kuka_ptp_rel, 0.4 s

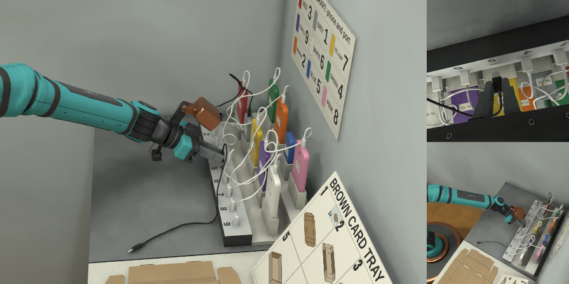R joints -8 7 117 -86 36 109, 817 -29 79, 72 -49 -49, 57 82 0, 15. Base. Camera -73 -940 976, 57 60 -56, 74 -67 3

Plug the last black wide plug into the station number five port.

GRIP(0.0)
